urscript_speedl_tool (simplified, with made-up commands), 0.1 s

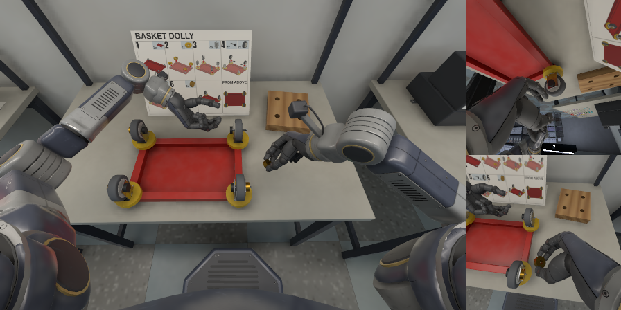R 99 439 259, -56 81 -19, 18 34 92, 19, tips 14 28 124, 24 62 125, 6 61 125, -10 43 56, -22 42 51. L -50 431 429, 100 -1 1, -1 -94 33, 31, tips 15 -24 124, 24 -70 125, 6 -70 125, -10 -40 66, -22 -39 59. Base. Head 0 57. Camera 598, 0 84 54, 100 0 0

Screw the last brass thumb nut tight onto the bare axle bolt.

right: speedl(in_tool([0.066, 0.116, -0.027, 0.29, 0.62, 0.18]), a=5)
right: rq_move(244)
right: set_thumb([0.000, 0.000, 0.000])
right: set_index([0.000, 0.000, 0.000])
right: set_middle([0.000, 0.000, 0.000])
right: set_ring([0.000, 0.000, 0.000])
right: set_little([0.000, 0.000, 0.000])
left: speedl(in_tool([0.080, -0.170, 0.016, 0.02, 0.10, -0.52]), a=5)
left: rq_move(171)
left: set_thumb([0.000, 0.000, 0.000])
left: set_index([0.000, 0.000, 0.000])
left: set_middle([0.000, 0.000, 0.000])
left: set_ring([0.000, 0.000, 0.000])
left: set_little([0.000, 0.000, 0.000])
set_base([0.000, 0.000, 0.00])
set_head([0.00, 0.00])
